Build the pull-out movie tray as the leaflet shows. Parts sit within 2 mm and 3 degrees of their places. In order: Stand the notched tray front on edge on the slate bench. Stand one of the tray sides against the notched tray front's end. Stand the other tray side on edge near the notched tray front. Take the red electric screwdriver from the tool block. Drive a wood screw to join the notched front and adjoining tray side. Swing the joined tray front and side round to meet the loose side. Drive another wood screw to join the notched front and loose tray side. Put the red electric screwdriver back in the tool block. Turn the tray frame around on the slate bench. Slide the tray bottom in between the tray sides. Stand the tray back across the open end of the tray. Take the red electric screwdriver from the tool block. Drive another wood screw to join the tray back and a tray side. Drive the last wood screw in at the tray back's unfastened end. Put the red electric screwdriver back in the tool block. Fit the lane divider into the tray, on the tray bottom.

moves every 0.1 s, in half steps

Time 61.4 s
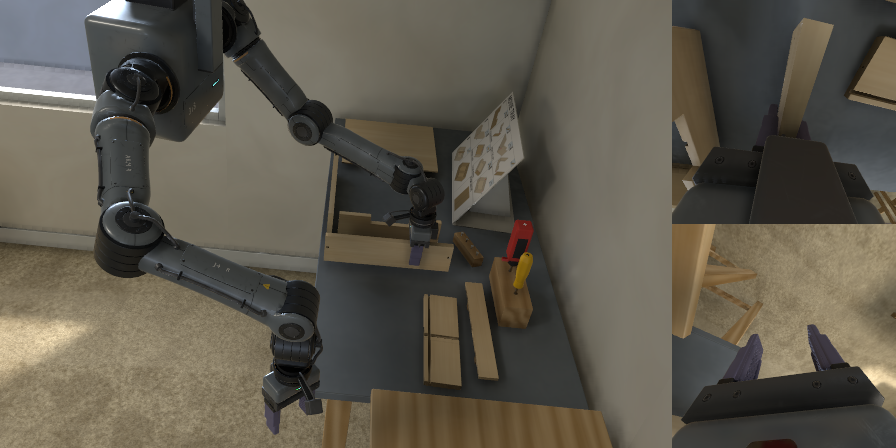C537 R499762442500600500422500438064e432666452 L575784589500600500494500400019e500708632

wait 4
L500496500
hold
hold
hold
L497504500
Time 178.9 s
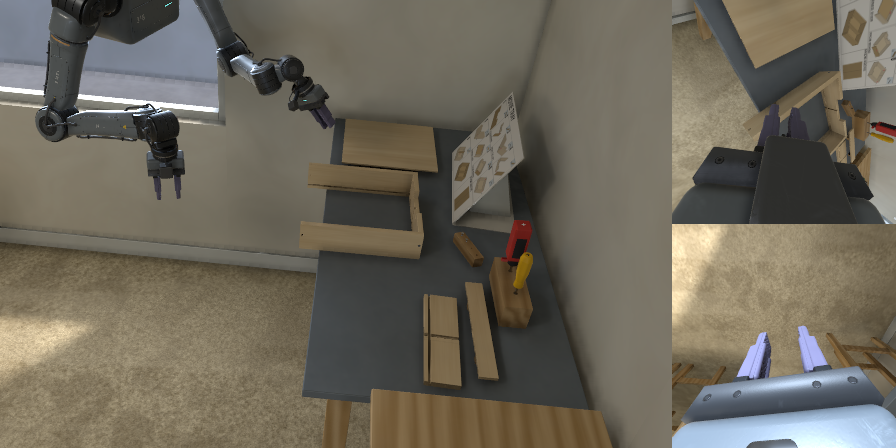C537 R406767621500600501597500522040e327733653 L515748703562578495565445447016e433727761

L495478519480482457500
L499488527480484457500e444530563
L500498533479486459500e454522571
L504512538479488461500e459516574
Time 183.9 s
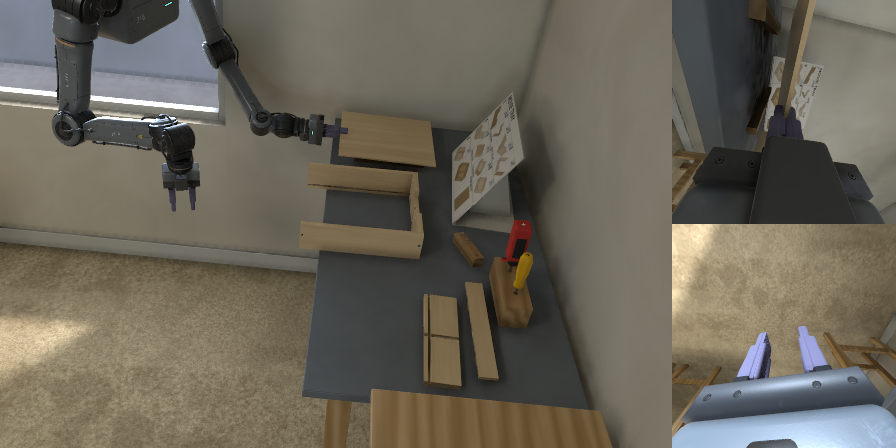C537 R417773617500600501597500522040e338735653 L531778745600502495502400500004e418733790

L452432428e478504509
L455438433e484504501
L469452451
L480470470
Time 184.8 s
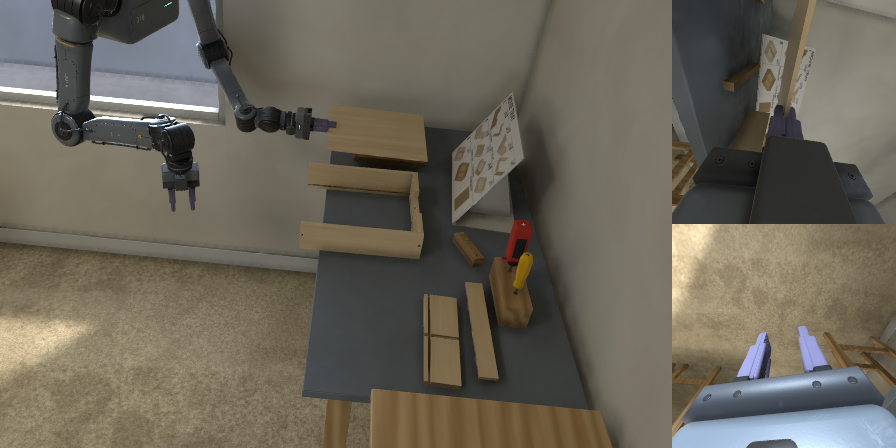C537 R416773617500600501597500522040e338735653 L522766732600501495501400500004e413734790

hold
hold
R503500500
L500498500501500496500
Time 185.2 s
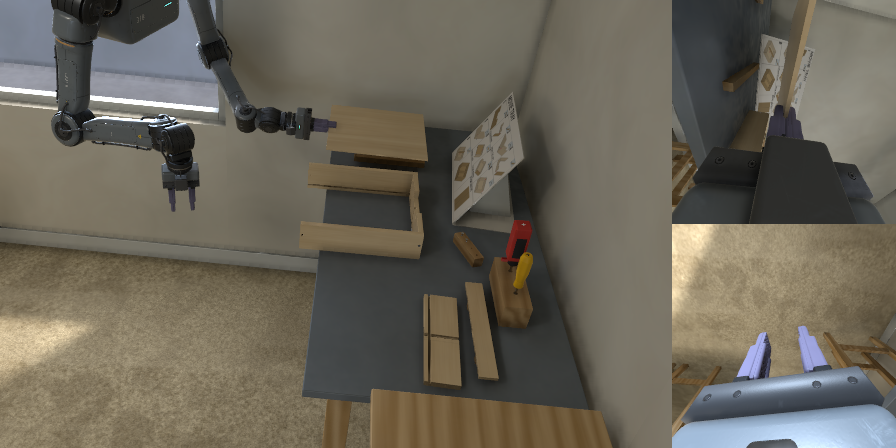C537 R416773617500600501597500522040e338735653 L522766732600501495501400500004e413734790

hold
hold
hold
B500498501
B500493506
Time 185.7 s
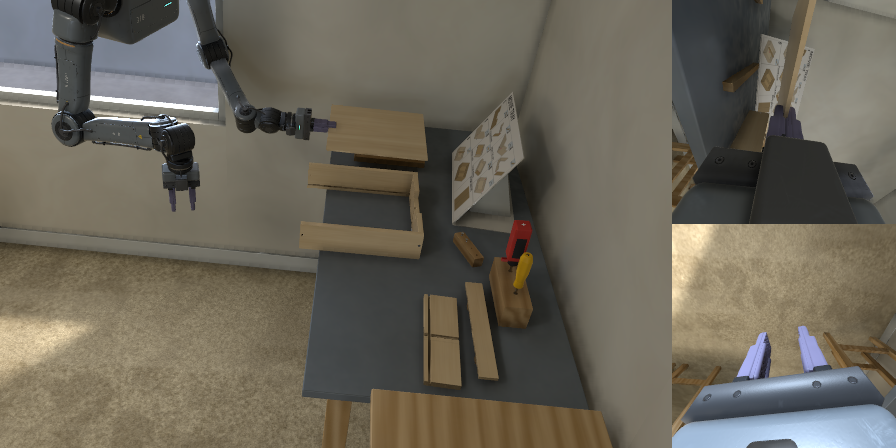C537 R417773617500600501597500522040e338735652 L521766732600500495500400500004e413734790

B500487512
B500479518
B500472523
B500466529
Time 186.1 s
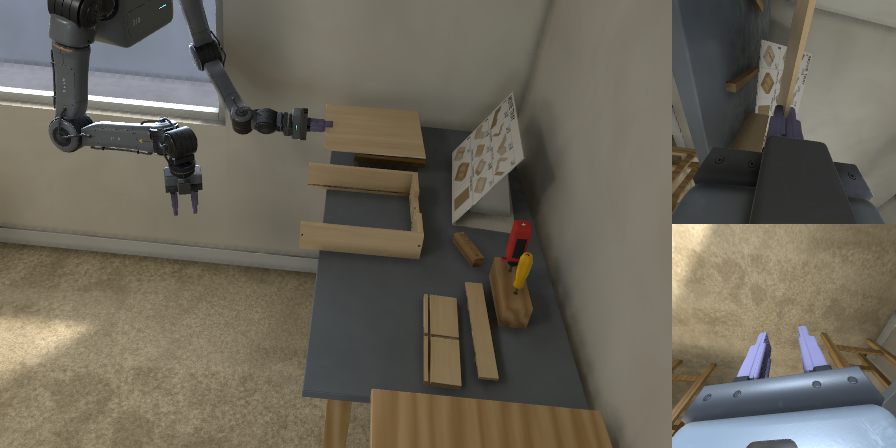C537 R419773612500600501596500527040e339735643 L518766732600500500500400500004e406734784

B500460535
B500454540
B500449544
B501444547
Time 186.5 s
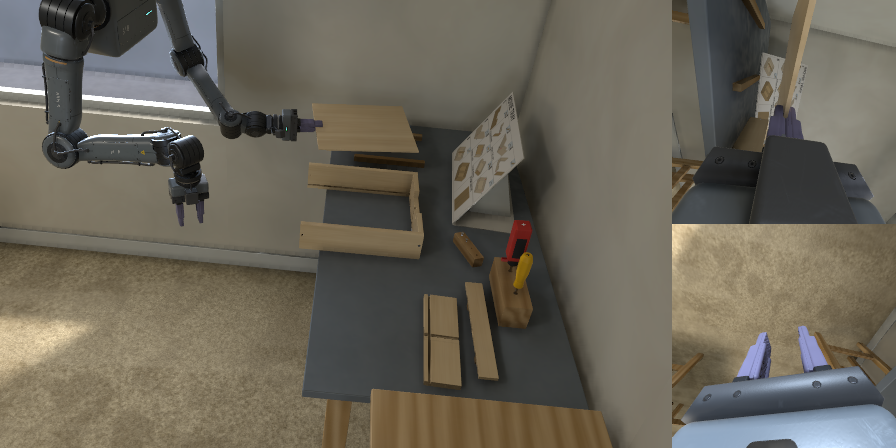C537 R425773601499600501592500539040e342735622 L509766732599500512500400500004e392734770

B501440551
B501437554
B502434557
B502432559
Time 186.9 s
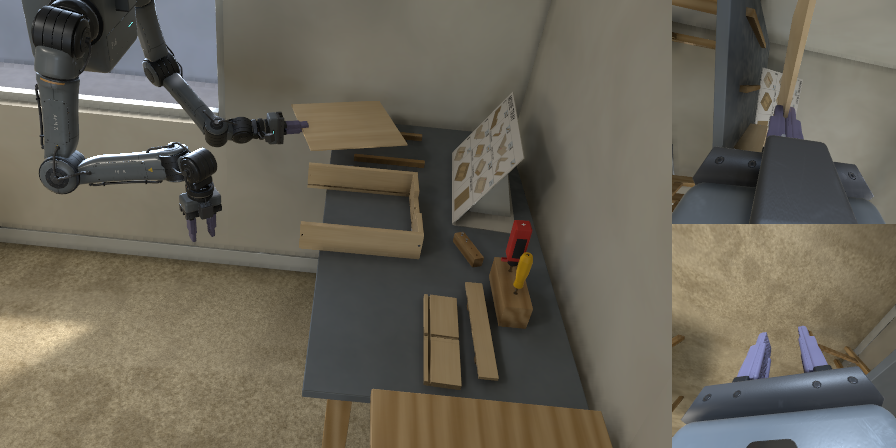C537 R435773586499600500585500553040e350735594 L497766729596500528500400500004e375734748

B502430561
L503496500501500496500 B502429561
B502429560
B502430560
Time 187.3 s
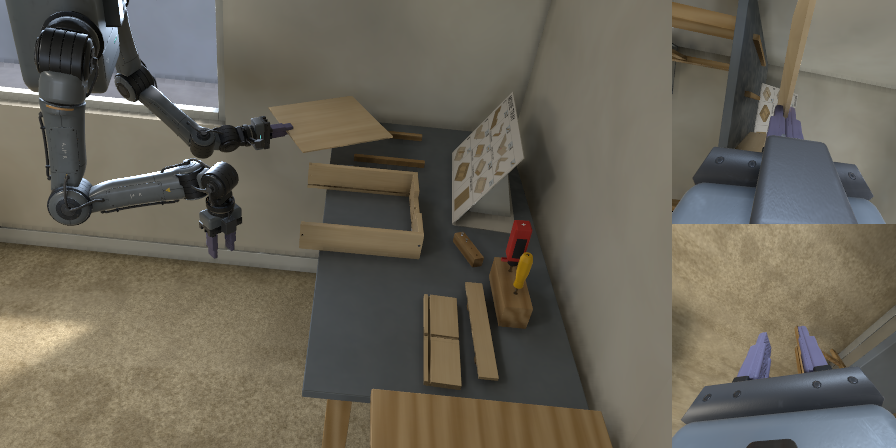C537 R450773572499600500573500568040e365735564 L484766724589500545500400500004e361734720

B502431560
B502434557
B501436555
B501439552
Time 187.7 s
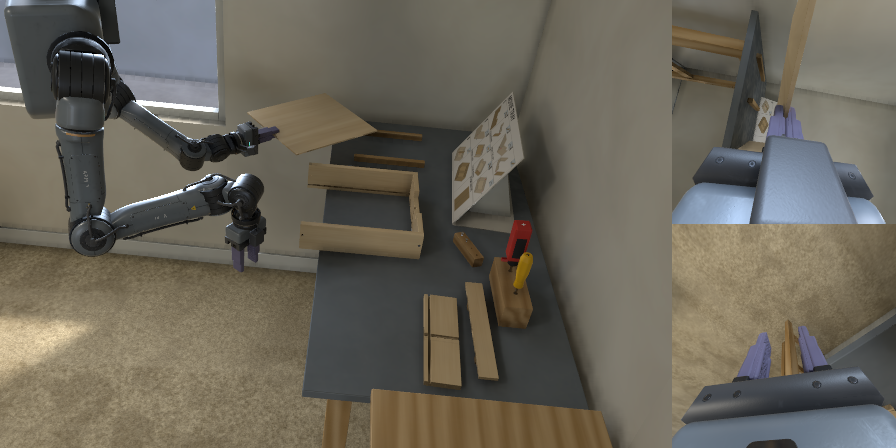C537 R465773563499600500561500579040e385735538 L474766718581500559500400500004e352734691

B501443549
B501448545
B500454540
B500459535
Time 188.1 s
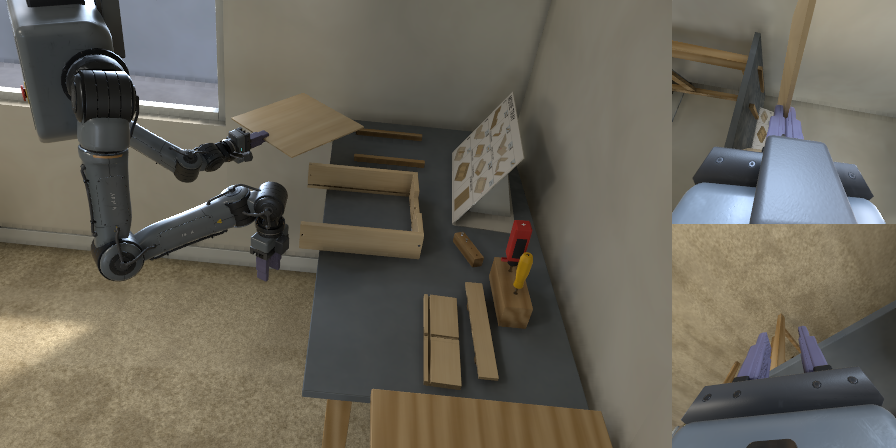C537 R480773556499600500549500587040e403735521 L466766711571500570500400500004e349734668

B500464531
B500471525
B500478519
B500485513
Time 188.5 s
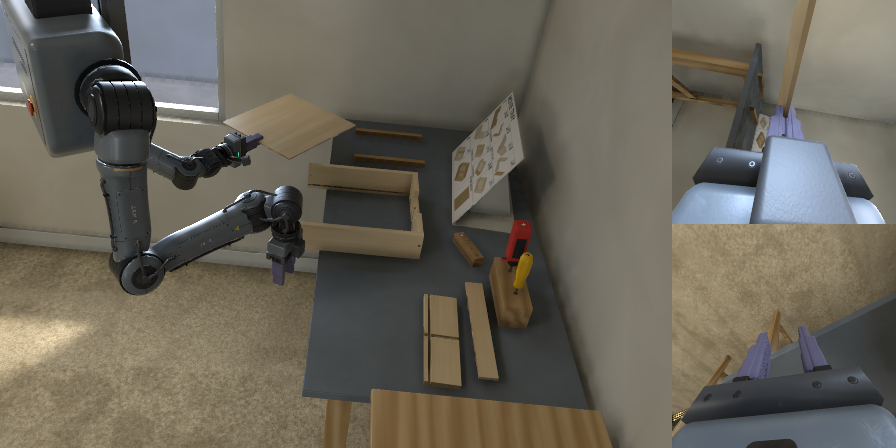C537 R490773553499600500541500591040e414735512 L461766706564500576500400500004e349734654

B500492508
hold
hold
hold
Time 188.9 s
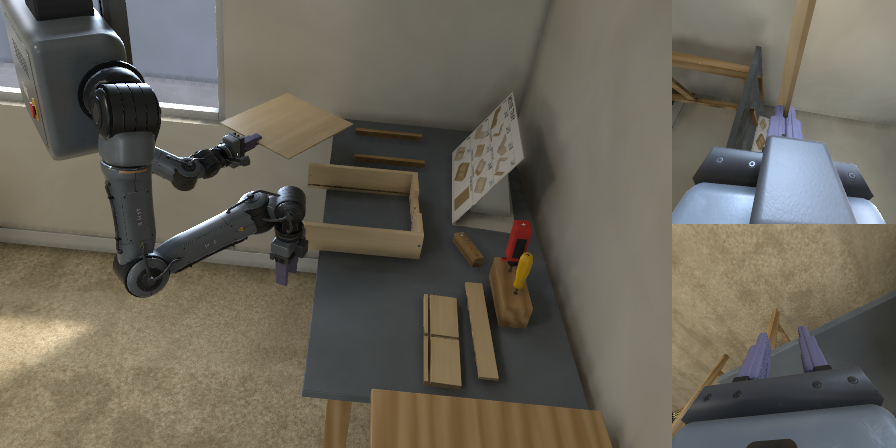C537 R491773553499600500540500592040e416735511 L460766706563500577500400500004e349734652

hold
hold
R500504500 L500502500
R500516500e500516500 L499514502e500516500
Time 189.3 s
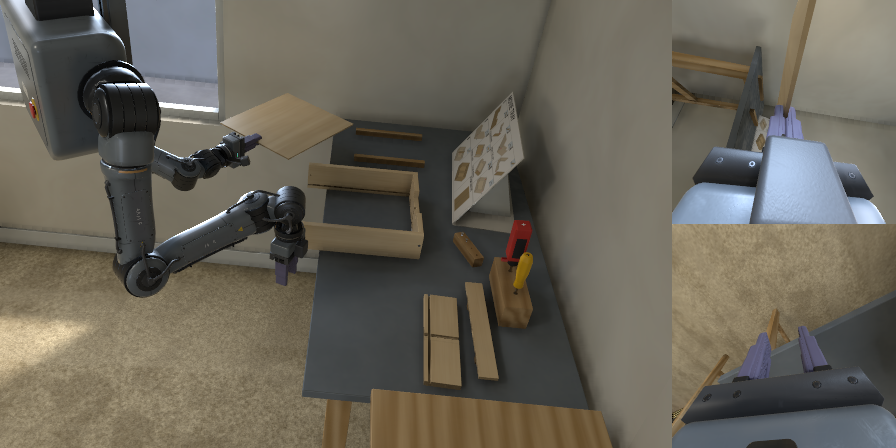C537 R491773553499600500540500592040e416735511 L460766706563500577500400500004e349734652

R500530500e501534498 L500528500e499532502
R500536500e501540498 L500534500e499540502
R502530501e503532500 L502526501e500532500
R502516501e502516501 L502514501e500516500
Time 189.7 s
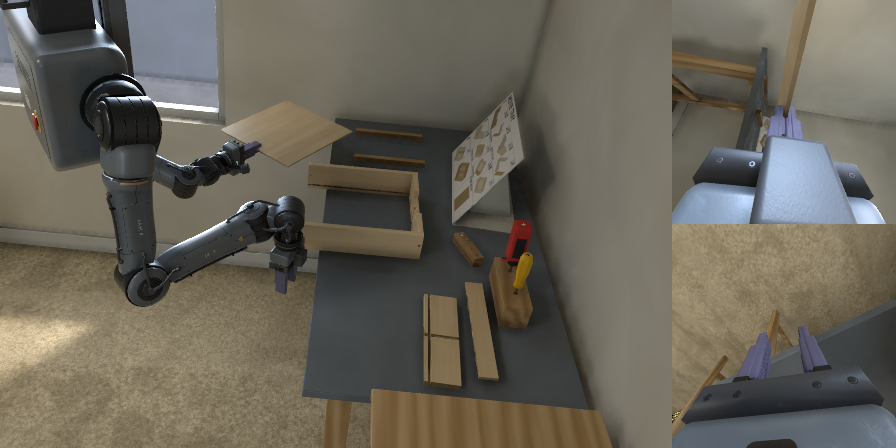C537 R491781553499600500540500592040e416742511 L460773706563500577500400500004e349742652

Le501504498
hold
hold
hold
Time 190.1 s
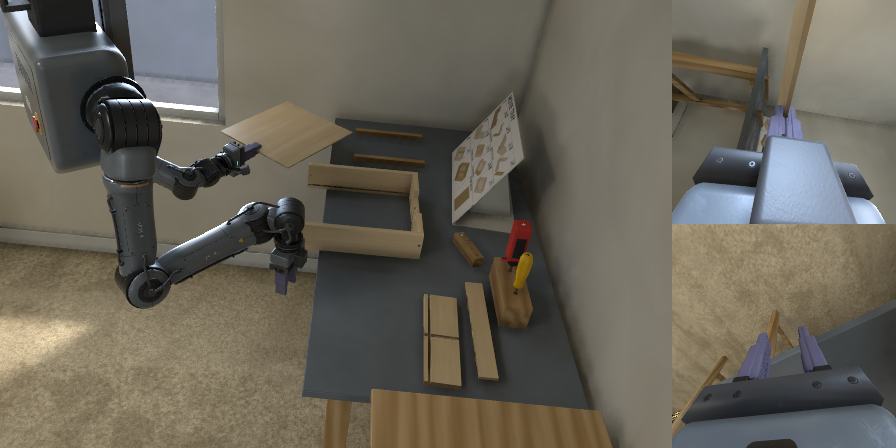C537 R491781553499600500540500592040e416743511 L460774706563500577500400500004e349742652

R505490524500496500500 L477484500504506498500
R512480550500490500500 L451470498503514500500
R519472580500482500500 L422462496503524500500
R524468601500478500500 L408458488503530500500
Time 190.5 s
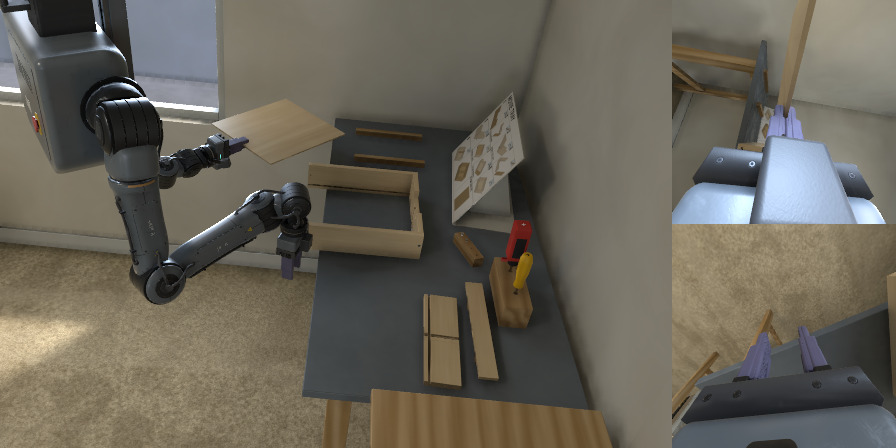C537 R493777563499600500532500595040e423743515 L450769704572501570501400500004e333738660

R526468608500478500500 L410462479503532500500
R529472607500480500500 L419470471501532498500e399422567
R529478607501480498500 L426482462501532498500
R529484607503482500500 L434492455501532498500
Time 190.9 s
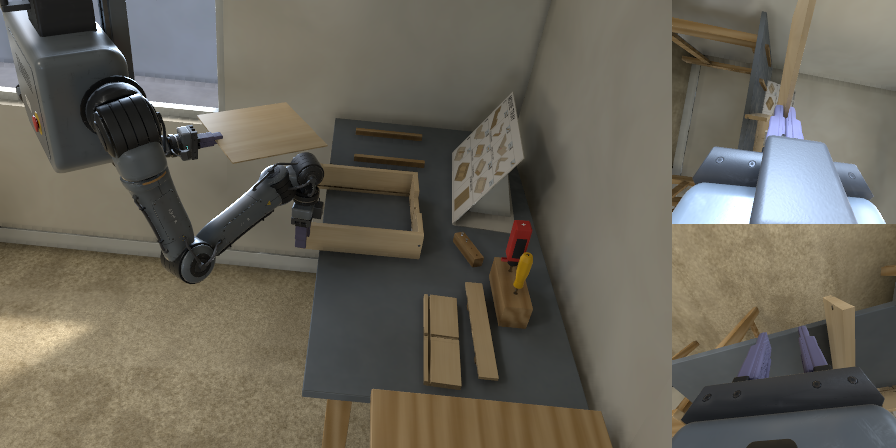C537 R500771590500600500515500599040e437741529 L430763696589503546503400500004e309722675

R525492602502484501500 L442506448501532498500
R524496594500484500500 L449516441501532498500
R520498570501488498500 L458526433501532498500
R513500542501494498500 L465536423501532498500
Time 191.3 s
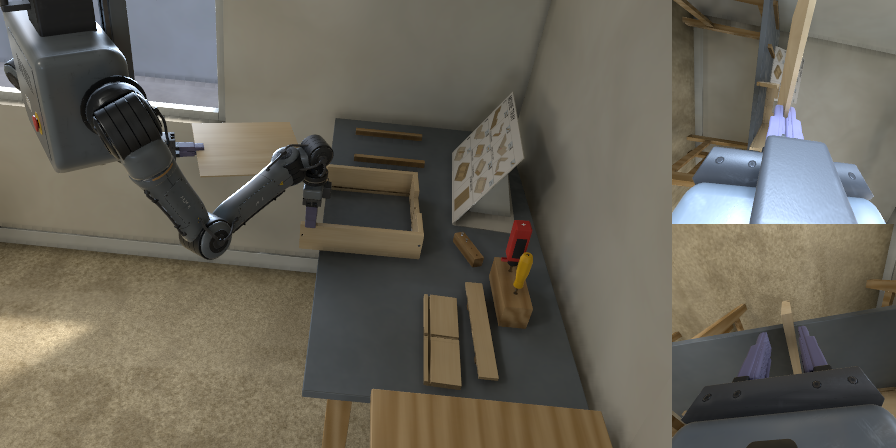C537 R505770608500600500505500600040e444737545 L419767682598504522504400499004e301711681

R505502516 L474548415500532500500
R502500504 L481558410500530500500
L490564407501530498500
L496566409498528499500
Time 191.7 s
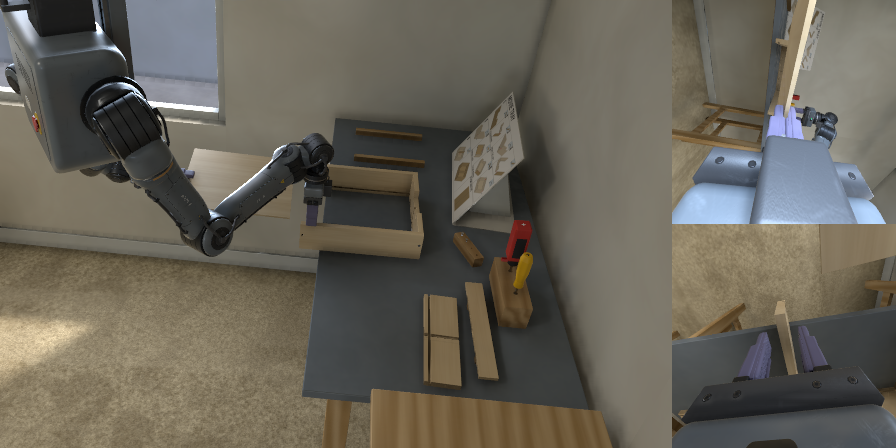C537 R505770609500600500505500600040e445736547 L416781662600505497505400498004e302714679

L500552430498520499500e524530485
L503534457500512497500
L503516480
hold
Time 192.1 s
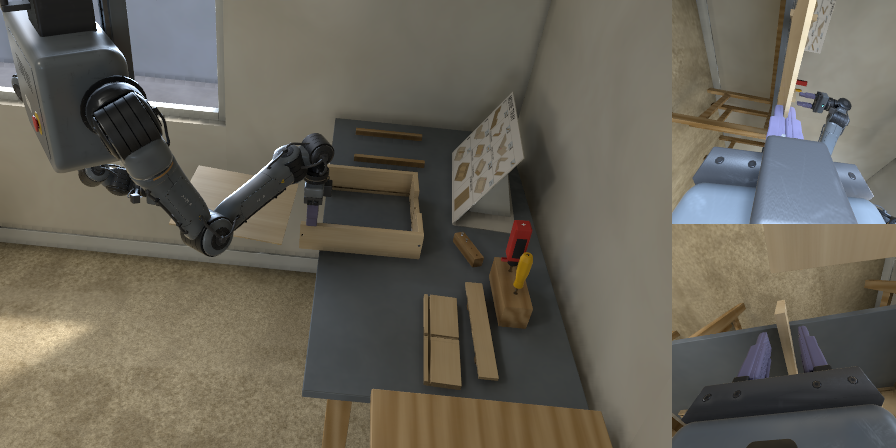C537 R505770609500600500505500600040e445736547 L416788653599506489506400498004e306719676

L500496500500500497500
hold
L502498501498500496500
L502498501
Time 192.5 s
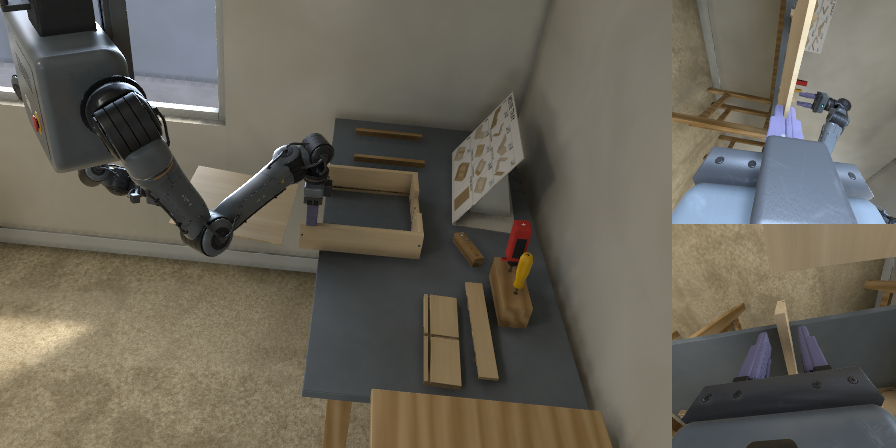C537 R505770609500600500505500600040e445736547 L416788653599506489506400499004e306719676

hold
hold
hold
hold
R502512501
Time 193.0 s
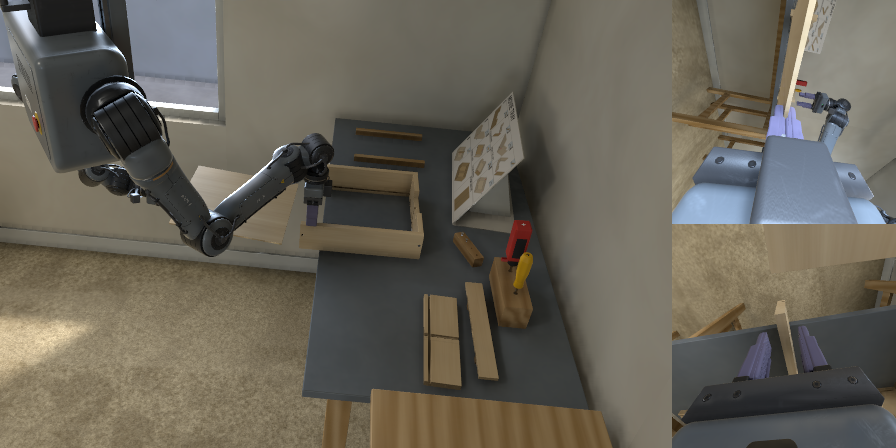C537 R505770609500600500505500600040e445736547 L416787654599506489506400499004e306719676

R502528501 L500498500498500496500
R500544500
R500556500500498500500
R500560500
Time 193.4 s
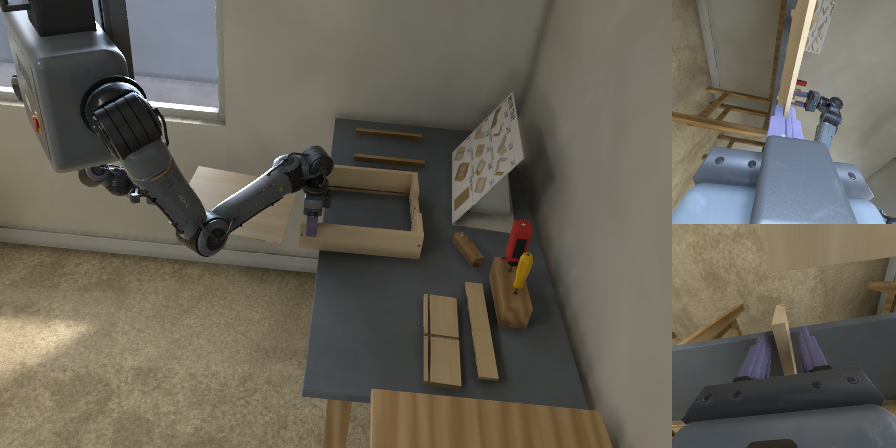C537 R505779609500600500504500600040e442737548 L416788654599505489505400500004e306719676

R500554500
R500540500
R500524500
R500512500
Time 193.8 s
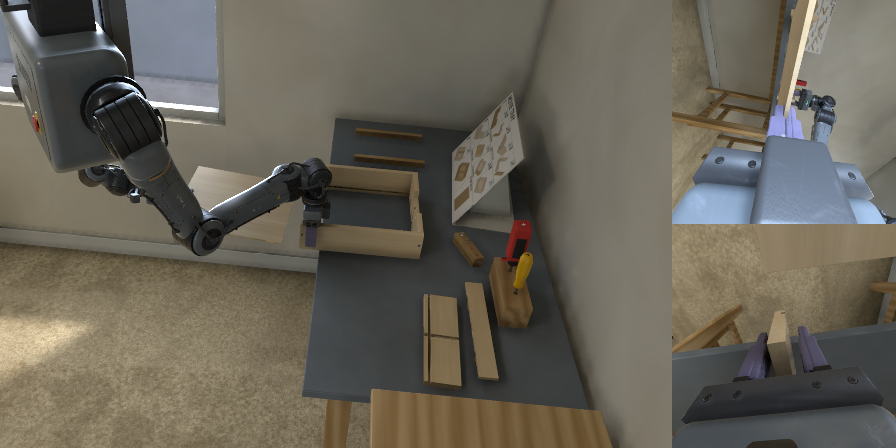C537 R505789609500600500504500600040e440737549 L416788654599505489505400500004e306719676

hold
hold
R502498501500500500460
hold
hold
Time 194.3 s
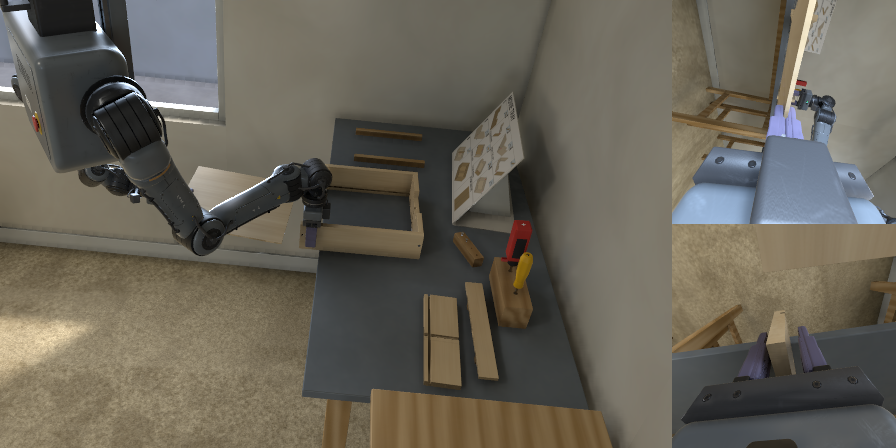C537 R505789609500600500504500600032e439737549 L416788654599505489505400500004e306719676

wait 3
R500500500500500500500
hold
hold
L518498499
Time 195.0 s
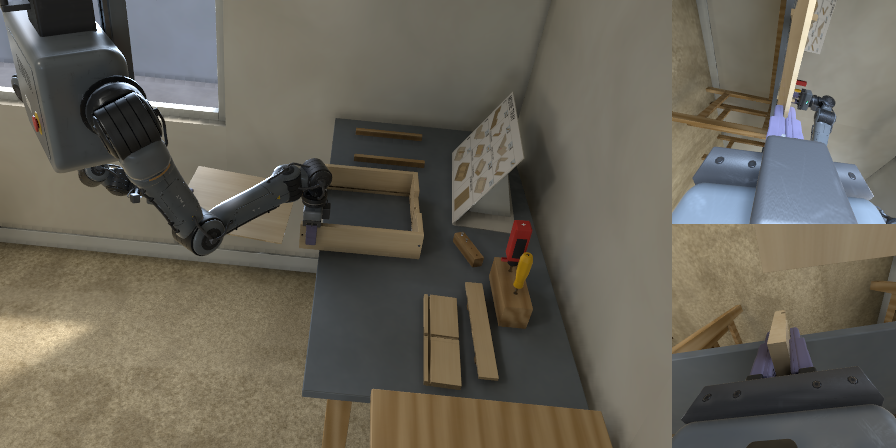C537 R505789609500600500504500600019e439737549 L416788654599505489505400500004e306719676

L534498498500500497500
R500500500 L536496499
L528498499
L524498501
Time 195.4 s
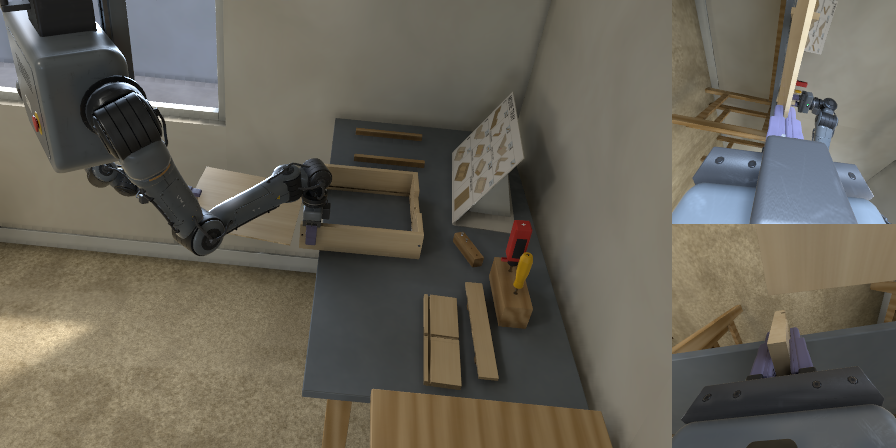C537 R505789609500600500504500600019e439737549 L422788653599506489506400500004e309721676

L523498500
L514498505
L504498511
L500498513
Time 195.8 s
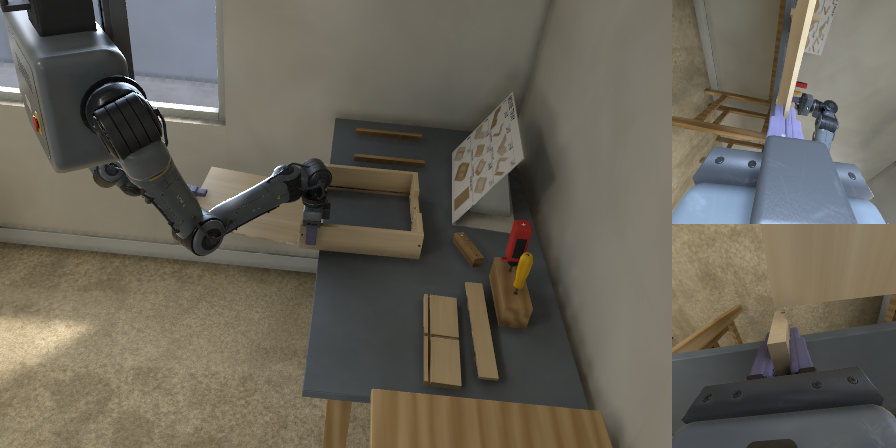C537 R505789609500600500504500600019e439737549 L426788654599506489506400500004e311722676

L500496513
hold
L501498506
L502498504499496494500
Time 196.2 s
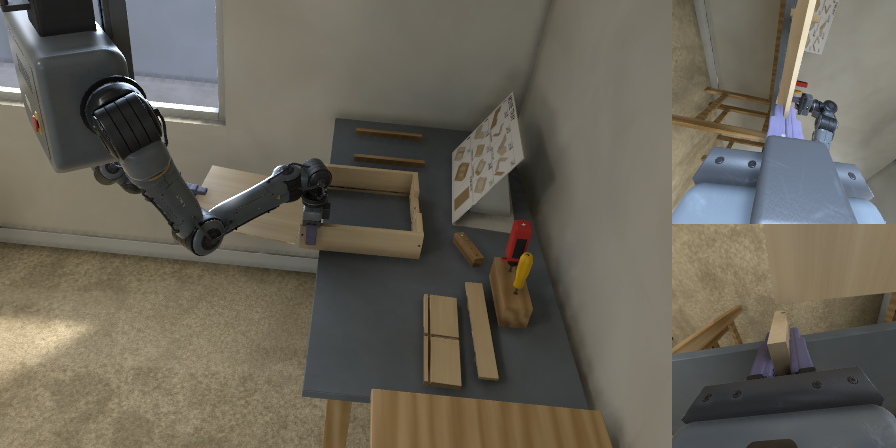C537 R505789610500600500505500600019e439737549 L426788656599506487506400500004e311721677

L502496504500496493500
hold
L502496504500496493500
hold
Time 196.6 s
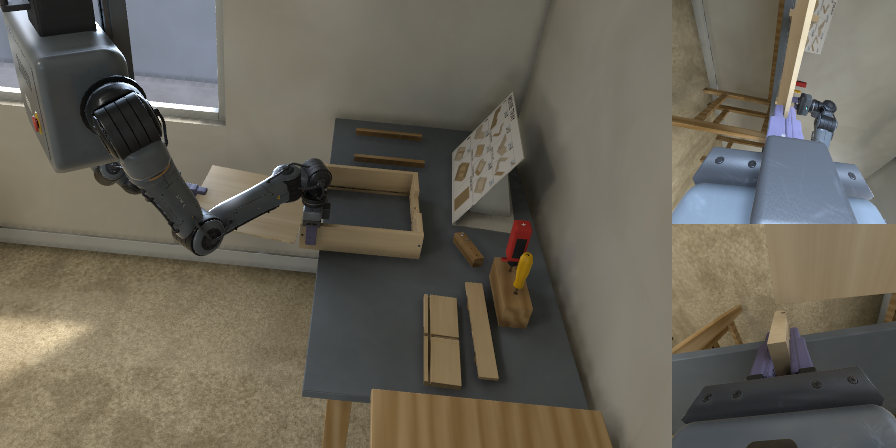C537 R505789610500600500505500600019e439737549 L426788656599505487505400500004e311722676

L500496500
L499496502499498492500
L500496503
L503496500502498494500
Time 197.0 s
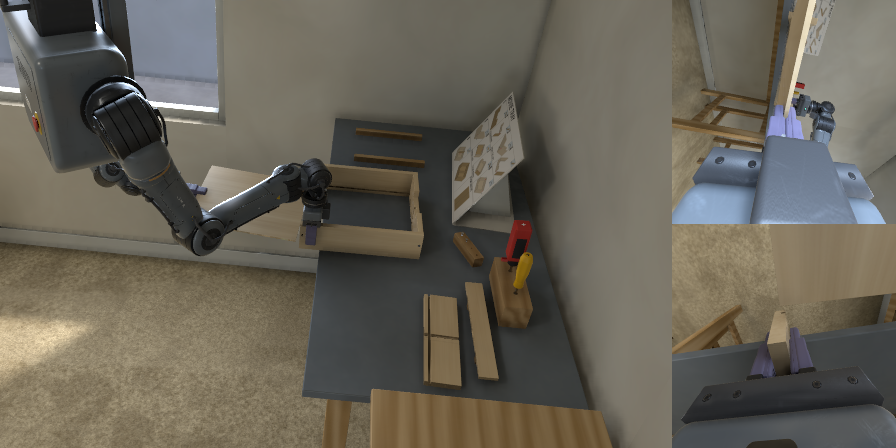C537 R505789609500600500504500600019e439738549 L426788656599504488504400501004e311722675

L502496497504496495500
L502496497502494497500
L501496496
L502498497502494497500
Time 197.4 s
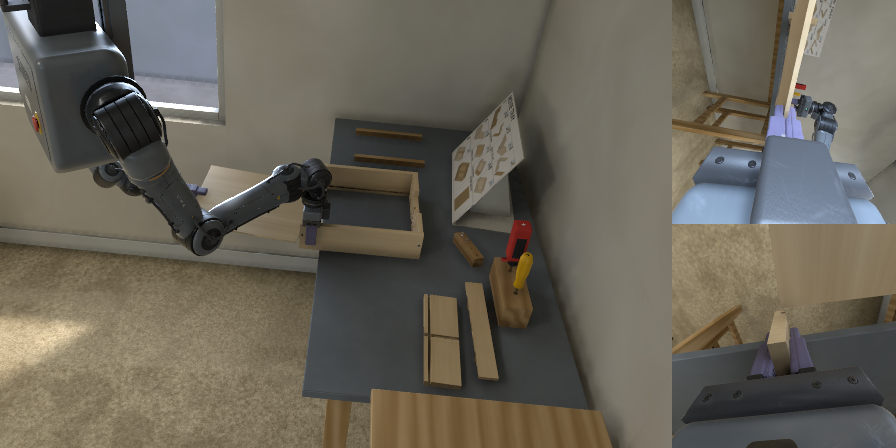C537 R505789609500600500504500600019e439737549 L426788655599505490505400499004e311723675

L504498495501492498500
hold
hold
hold
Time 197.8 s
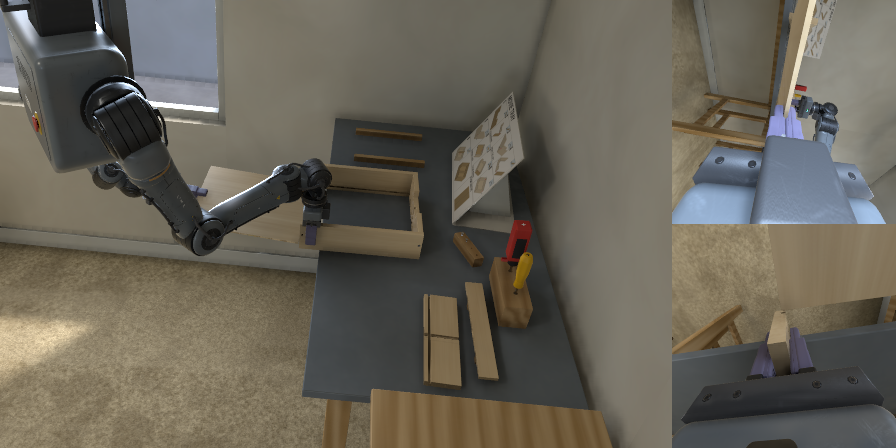C537 R505789609500600500505500600019e439737549 L426788654600506492505400499004e311723674

L503498502
L508498503
L510496503
L508496503
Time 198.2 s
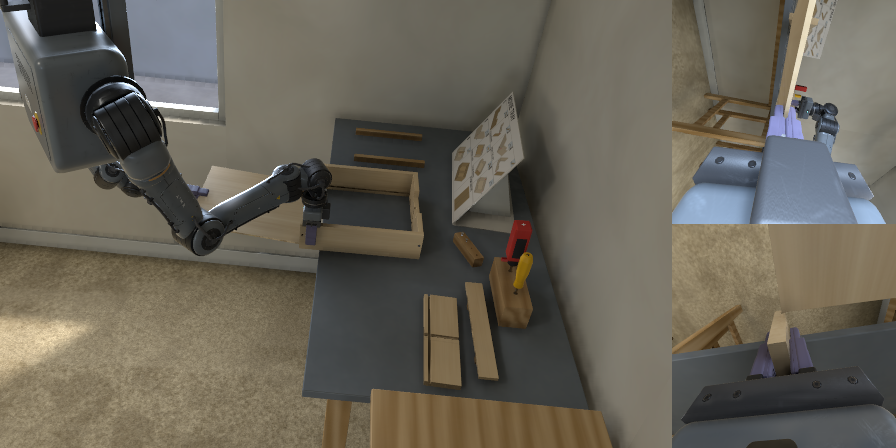C537 R505789609500600500505500600019e439737549 L427788654600506492506400499004e311723674

L505498504498496496500
L506498502496496495500
L504496501496496495500
L506496499496496495500
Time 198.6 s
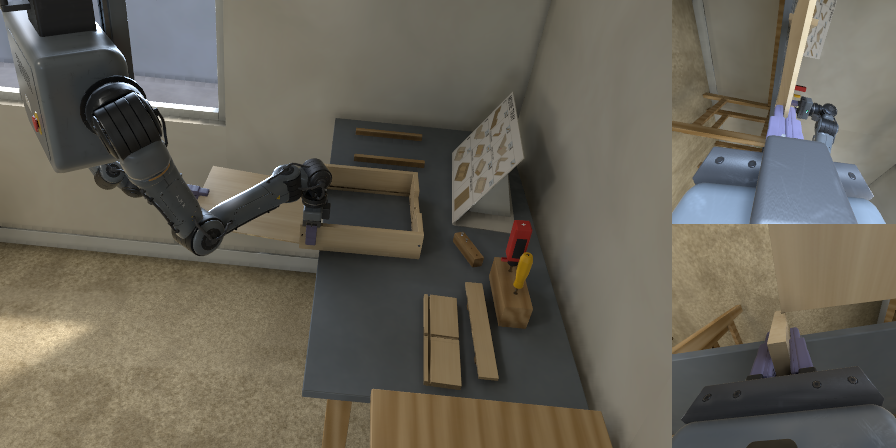C537 R505789609500600500505500600019e439737549 L427788655600505492505400499004e311724674

L506496499495496494500
hold
L507494500494496495500
hold
